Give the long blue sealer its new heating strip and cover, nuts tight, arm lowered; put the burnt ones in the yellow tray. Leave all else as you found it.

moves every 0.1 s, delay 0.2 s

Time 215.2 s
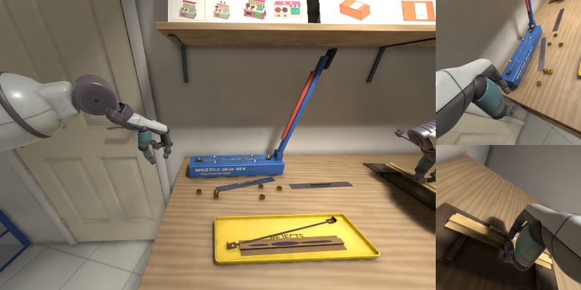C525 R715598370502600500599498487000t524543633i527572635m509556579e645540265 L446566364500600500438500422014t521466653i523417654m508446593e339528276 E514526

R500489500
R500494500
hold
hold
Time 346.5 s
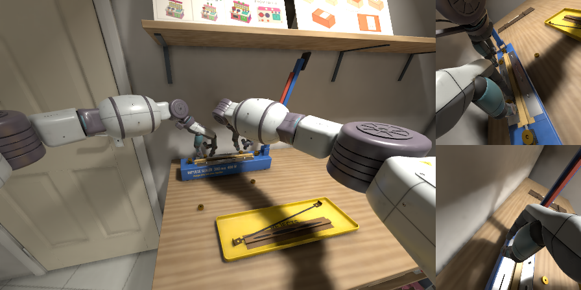C525 R529586422498598517595497531007t524541652i523580655m508555593e574536312 L485588408501600500405501469015t525471654i524424654m508446593e381532322 E514526

L502500515t497491498i500498500
Rt499499500 L496499509t498492499
L482499499
L477499491t501501500
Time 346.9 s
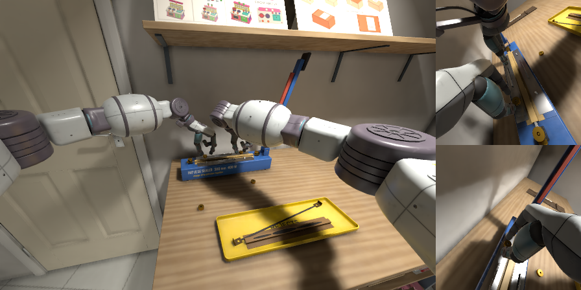C525 R529587418498598518595496531011t522537653i523580655m508555593e578536311 L485587413502600500405502469010t520463653i524420655m508446593e384532324 E514526

L486500488t502504500
L498501488
L503503487
R501501500i500500499 L503503485e493504496
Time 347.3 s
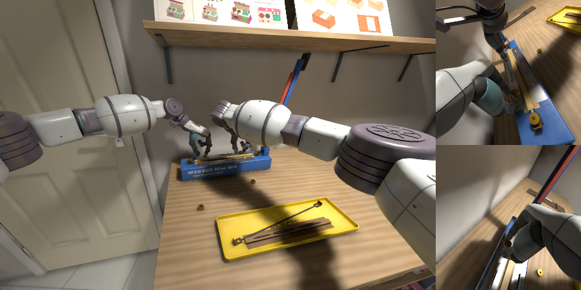C525 R529586418498598518595496531012t521536653i523581655m508555593e578536312 L478587410502600501405502469011t521463653i523418655m508446593e378532320 E514526

Re500497500 L502504484i501505499e494504496
L502504491i501509499
L506502503i501511498
Ri500500501 L508503508t500500501i502512498
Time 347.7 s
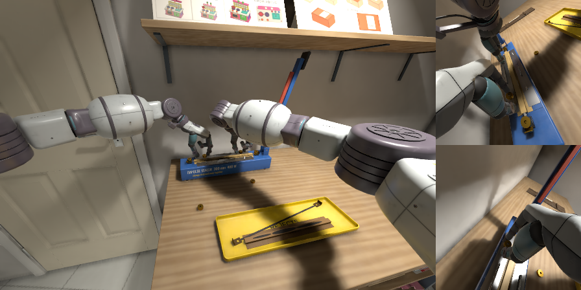C525 R529586418498598518595497531011t521536653i523580654m508555593e578535311 L479587405502600501405502469015t521464653i522412656m508446593e375532319 E514526

L505502507i502511498
hold
hold
L499500500i500503499
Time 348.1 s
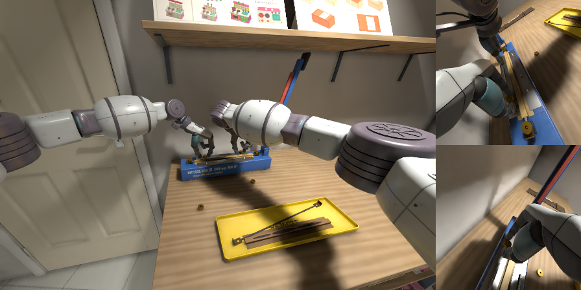C526 R529587418498598518595497531011t521536653i523581655m508555593e578535311 L482588407502600500405502469010t521464653i524422654m508446593e378532321 E514526

hold
Rt500501500i500497500 Lt500498500i499502500
Rt500505500i501494500 Lt500494499i499499500
Ri501493500 Lt500494499
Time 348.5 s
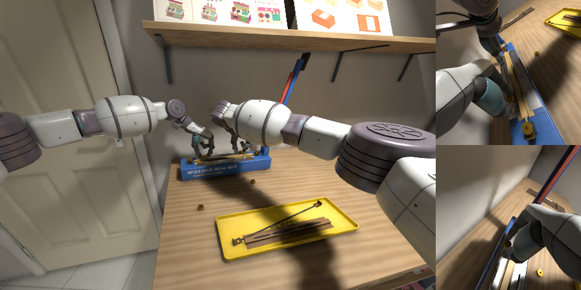C525 R529587418498598518595497531011t521536653i523580655m508555593e578535311 L482588407502600501405502469010t521464654i524422655m508446593e378532321 E514526

Rt500505500i500498499 Lt500495500i500499500
Rt500502499i500494498 Lt500499500i500502500
Rt501509497i502487496m500499497 Lt500493498i501509498m500500497
Rt501515495i503481494m500499496 Lt501487495i502516495m501501496
Rt501517495i503480494 Lt502484495i503517495m501501496
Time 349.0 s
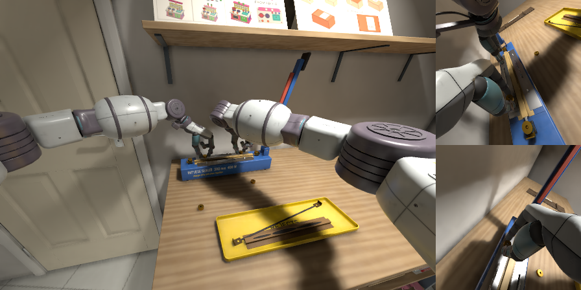C525 R529587418498598518595496531006t521540653i523577655m508555593e578535312 L482588407502600501405502469006t522460653i523420655m508446593e378532321 E514526

R499500500500501500500m500500496 Lt502484495i503517495m500500496
R499501499500505500500m500500496 L500500500500504500500m500500496
R499502499500509501500m500500496 L500500500500509500500m500500496
R499502499500513500500m500500496 L500501500500513500500m500500496
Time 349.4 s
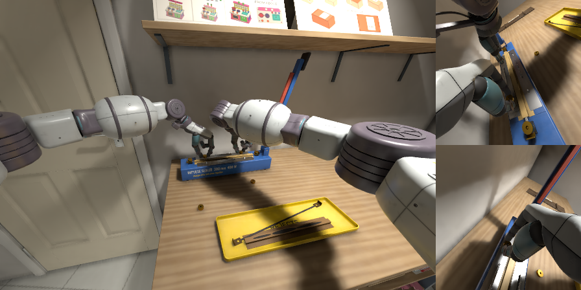C525 R529586418498598518595496529004t522540653i524575655m509554588e577535312 L482588407502600501405502470004t522459653i524423655m509446588e379533321 E514526

R499502499499516500500 L500501500500516500500
R498502499499517500500t502516495m500500496 L500500500500517500500t501484495i502516495m500500496
R498502499500517500500 L500500500500517500500t500489497i502511497m500500496
R498502499500516500500t503516495m500501497 L500500499500516500500t498492498i501509498
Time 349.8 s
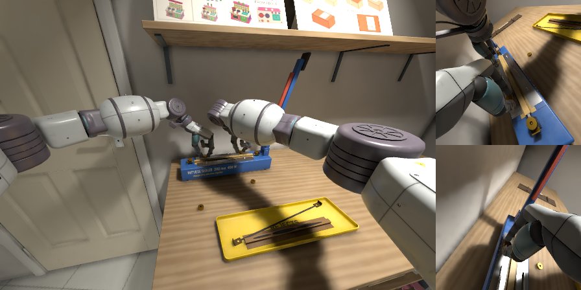C525 R529586418501598518599497510004t520541653i524575655m509554583e568537314 L482588407502600501401502490003t523458653i524422655m509446583e383535324 E514526

R498502498499514500500e476500503 L500501499499514500500t498490497i502511497m500499498
R498502498499509499500 L500501500499509501500t498488496i502514496m500498499
Lt499486495i503515495m500498499
Rt502509498i502488496 Lt499484495i503516495
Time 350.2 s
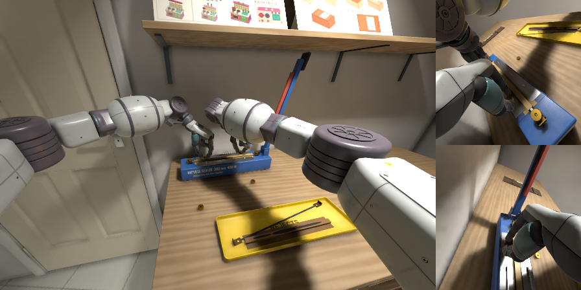C525 R529586418504598517599497489003t521542652i524575655m509555580e559537315 L482588407502600499401502511004t523459653i524423655m509446579e388536327 E514526

Rt500503499i501493497 Lt498487496i502514495
Rt500504499i501492497m500500501 Lt499492498i501508498
Rt500505499i501490497 Lt499497499i500503499
Rt500506498 Lt501500500i501500500
Rt500507498i502489496 Lt500501500i500499500
hold
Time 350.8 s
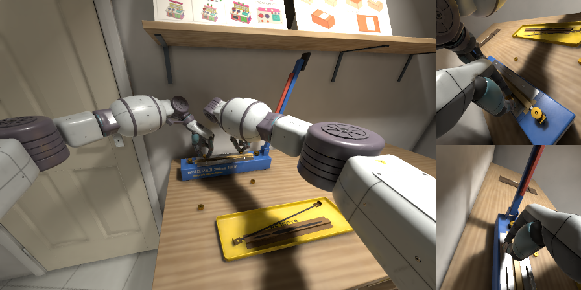C525 R529585418506598517599496488000t523549651i525568654m509555581e559537315 L482588407501600499401501513006t524459653i524422655m509444578e388536327 E514526

Rt500508497i502487495m500500499
L500500501500499500500t500501500i500499500
L500500501500495500500t499501500
L500501501500489500500
L500501501500485500500
L500500501500483499500i500501500
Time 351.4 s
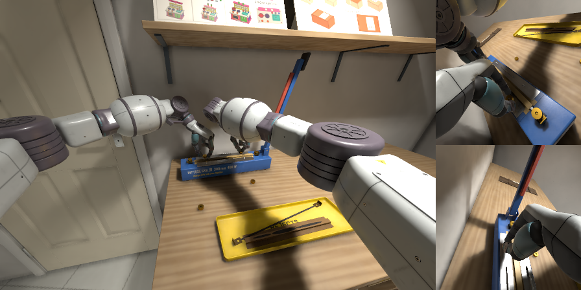C525 R529585418506598517599496488000t523549651i525568654m509555580e559536315 L482588407501600499400501507008t523461653i524420655m509444578e386535326 E514526

L500500502501483499500e485497491
L500501501501483500500
L500501501500485500500
L500500501500488500500
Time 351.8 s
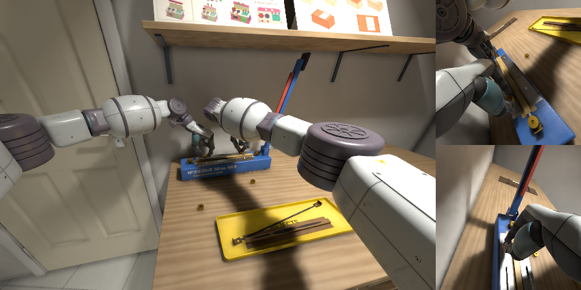C525 R529585418506598517599496488000t523549651i525568654m509555580e559537315 L482588408502600500401502483008t523461653i524421655m509444578e381534323 E514526

L500501501500493500500t501499499
L500501501
hold
hold
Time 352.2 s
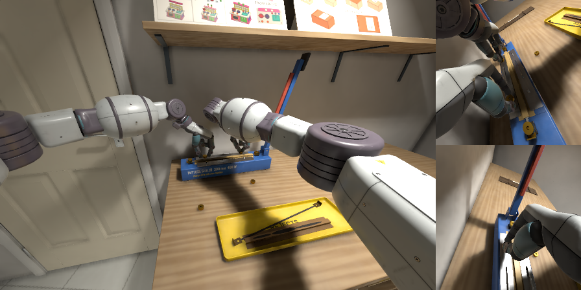C525 R529585418506598517599496488000t523549651i525568654m509555580e559537315 L482588408501600500405501469009t523461653i524421655m509444578e379532321 E514526

hold
Lt500498500
hold
L500501502i500501499
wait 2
Li500501500
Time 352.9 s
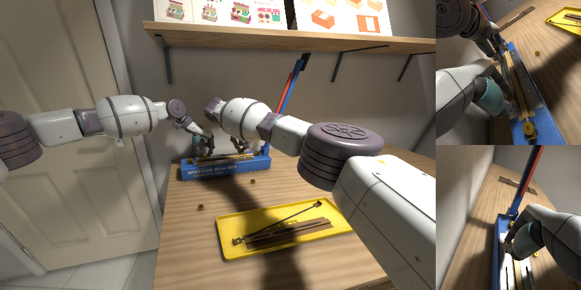C525 R529585418506598517599496488000t523549651i525568654m509555580e559537315 L482588408501600501405501469008t524461653i524421654m509444578e379532322 E514526

hold
L504501500
L511501497500500499500
L513501498
L508501504t501494499
L502501510t502490498
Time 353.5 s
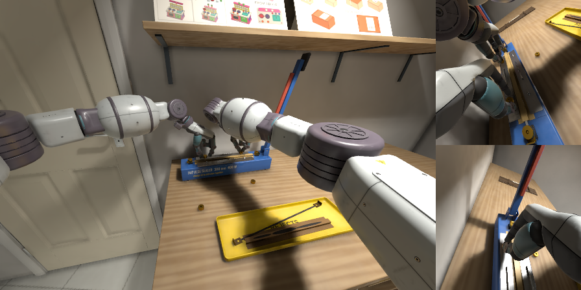C525 R529585418506598517599496488000t523549651i525568654m509555580e559537315 L485588407502600501405502469014t522467654i524422654m509444578e380531322 E514526

L500501514t501487497i500499500
L500500515t498485496
R498506500499500501500 L501500517t494483496
L497500512t495482496
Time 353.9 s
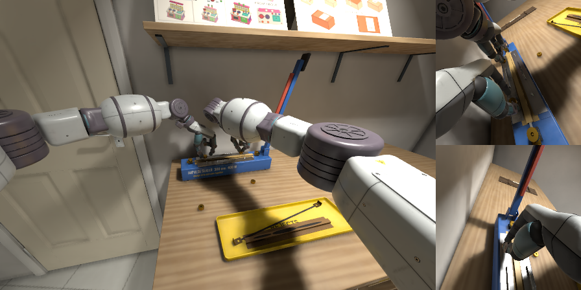C525 R529586418506598517599496488000t523549651i525568654m509555580e559537316 L484587411502600501405502469016t527469654i524421654m509444578e382532324 E514526

L485502500t499487497e490506495
L478501492t500501500m500501502
L486502489t500509502m500501507
L498502489t499511503i499499501m500500507
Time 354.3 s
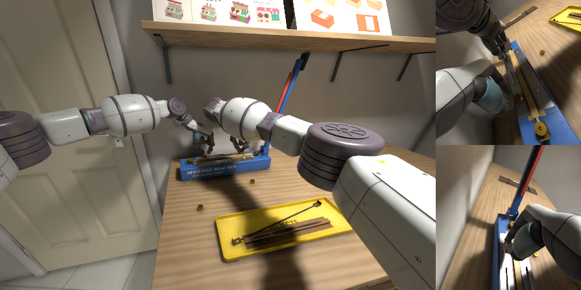C525 R529585418505598517599497487000t523548651i525568654m509555580e559537315 L479587412502600501405502469000t522452650i524421654m509444579e379533322 E514526

L504503487m500500507
L502504486t500504501m500500503
L501505486m500500503
L505504492i501508498
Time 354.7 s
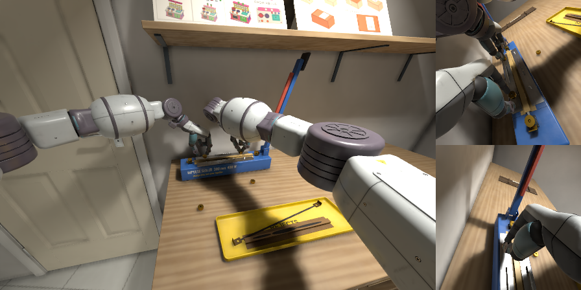C525 R529585418505598517599497487000t523548651i525568654m509555580e559537315 L479587407503600501405503468013t521463653i522413656m509445587e376532320 E514526

L518504502i502511498m500500502
L522502509i502511498m500501502
L513501512i501504499
L501500512i499498500
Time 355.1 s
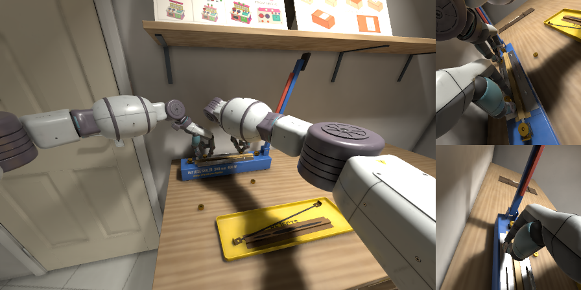C525 R529585418506598517599497487000t523548651i525568654m509555580e559537315 L485588407502600501405502469013t522467654i524422654m509445590e379532322 E514526

L497500514t497492499
L499500516t495491498
L501499516t496489498
L496499510t499490498
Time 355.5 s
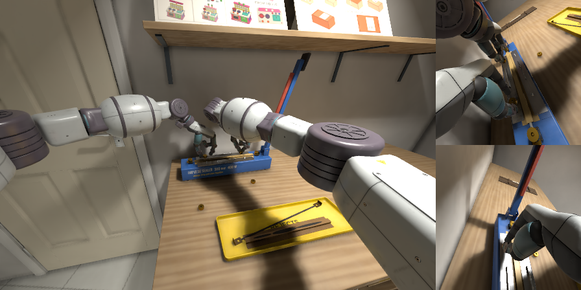C525 R529585418506598517599496487000t523549651i525568654m509555580e559537315 L485587412502600501405502469015t521469654i523421654m509446590e383532324 E514526

L482500500
L477501492t501502500m500500501
L487502489t501504501i500499500m500500502
L499502488t501504501
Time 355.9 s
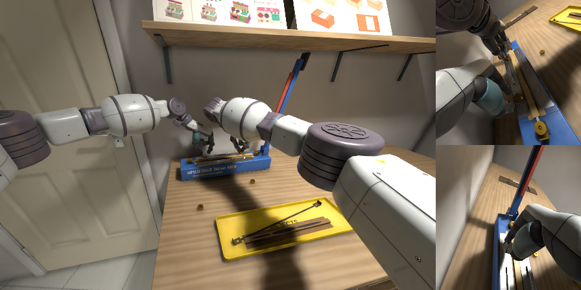C525 R529585418506598517599497487000t523548651i525568654m509555580e559537315 L479587412502600501405502469006t520460652i523421654m509446591e380532322 E514526

L503502488e493504496
L502503487i500502500e493504496
L501504486t500501500i501505500
L502504492i501508499
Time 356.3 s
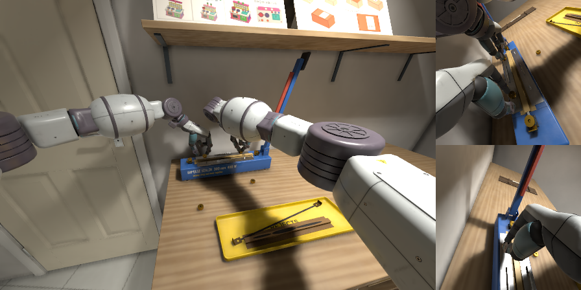C525 R529584417505598517599497487000t523548651i525568654m509555580e559536315 L479586407503600501405503468013t521464653i522413655m509446592e376532319 E514526

L506504504i501510499
L508504510i501511498
Li501509498
L501501503
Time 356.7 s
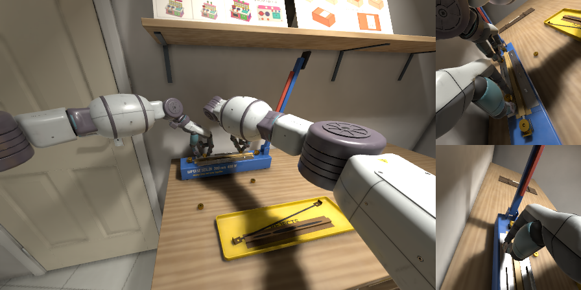C525 R529584417506598517599497487000t523548651i525568654m509555580e559536315 L482586407502600501405503469011t521464653i523420655m509446592e377531320 E514526

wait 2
Lt500498500i500499500
Lt500496500i500498500
Lt500496500
Lt500496500i500498500
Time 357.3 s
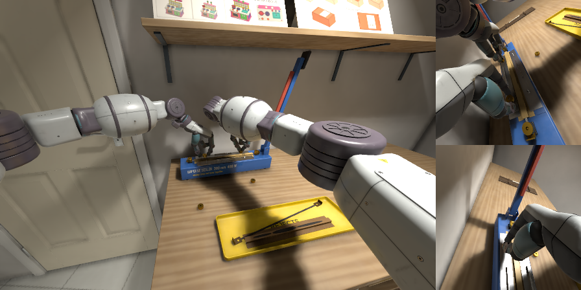C525 R529584417506598517599497487000t523548651i525568654m509555580e559536315 L482586407502600501405502469009t521463653i523421654m509446592e378531321 E514526

Lt500496500
Lt500496499i500504500
Lt501490497i501511498m500500497
Lt501486495i502514496m500501496
L500501501500502500500m500500496
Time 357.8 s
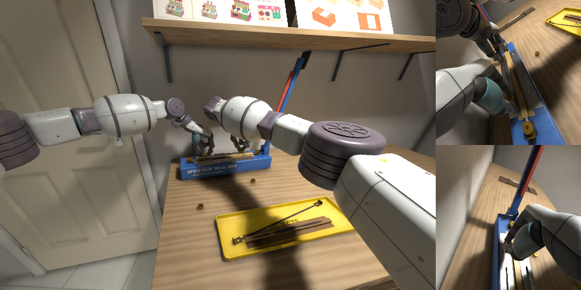C525 R529584417506598517599497487000t523548651i525568654m509555580e559536315 L482586407502600501405502469005t521459653i523421655m509446592e378531321 E514526

L500501501500507500500t501490498i501508498m500500496
L500501501500511501500t501493499i501505499m500500496
L500501501500514501500i501506499m500500496
L500501501500516500500t500491497i501508498m500500496
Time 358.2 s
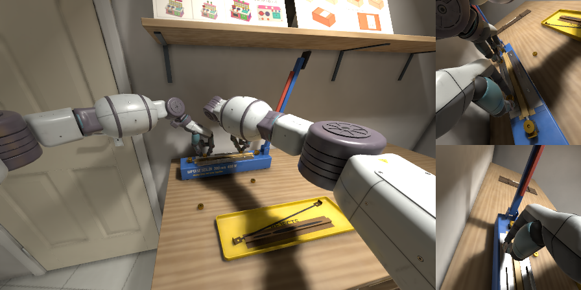C525 R529584417506598517599497487000t523548651i525568654m509555580e559536315 L482586407502600501403502478004t522459653i523422654m509446586e380532322 E514526

L501501501499517500500t500490497i501510497m500500496
L501501501499516500500t500489497i502511497m500500496
L501501501500515500500t499487496i502513496m500499497
L501502501500512500500t499485495i503514496
